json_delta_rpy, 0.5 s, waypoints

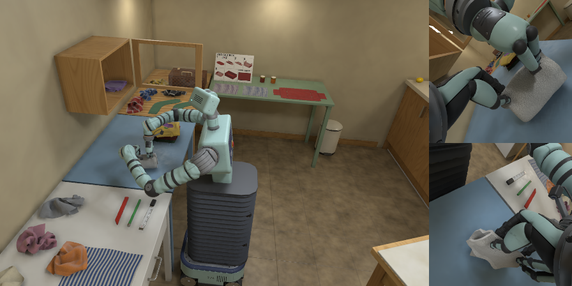R 439 -79 117, 2 -32 -95, -4 94 -33, 4, tips 11 24 105, 18 39 105, 3 42 105. L 521 -74 116, 2 -37 -93, -3 93 -37, 3, tips 13 -27 105, 18 -42 106, 2 -42 107. Base. Camera -56 1448 1227, 6 -84 -54, -99 -10 5

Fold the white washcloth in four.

{"right": {"position": {"x": -1.8, "y": 23.6, "z": -12.8}, "rotation": {"roll": -0.6, "pitch": 0.5, "yaw": -0.5}, "grip": 0.00, "thumb": {"thumb_x": 7.2, "thumb_y": 41.6, "thumb_z": -22.2}, "index": {"index_x": -5.0, "index_y": -25.4, "index_z": -16.5}, "middle": {"middle_x": 1.7, "middle_y": -13.7, "middle_z": -8.1}}, "left": {"position": {"x": -0.4, "y": 24.6, "z": -13.1}, "rotation": {"roll": -1.1, "pitch": 0.3, "yaw": 0.0}, "grip": 0.00, "thumb": {"thumb_x": 5.1, "thumb_y": -39.3, "thumb_z": -22.0}, "index": {"index_x": -4.7, "index_y": 28.1, "index_z": -17.0}, "middle": {"middle_x": 3.0, "middle_y": 16.0, "middle_z": -9.8}}, "base": {"forward": -0.1, "left": 0.2, "turn_left": 0.0}}
